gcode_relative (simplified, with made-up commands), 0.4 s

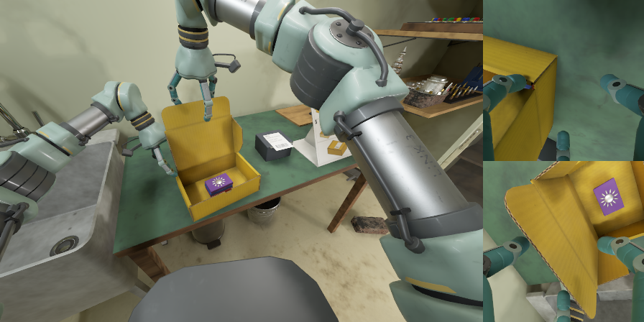R 591 54 267, 22 10 -97, -80 59 -12, 90, tips 0 -53 147, 46 26 147, -46 27 147. L 575 155 75, -15 -40 -90, 42 80 -43, 97, tips 0 56 147, 49 -28 146, -48 -28 147. Base. Head -7 39. Camera 112 -8 449, 77 -9 -63, -12 -99 0

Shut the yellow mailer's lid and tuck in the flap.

T1 G91 G1 X-50.5 Y-22.8 Z-4.2 A-0.9 B2.0 C0.0 S90.0
T2 G91 G1 X-0.4 Y-0.3 Z-2.1 A0.0 B0.0 C0.0 S96.7
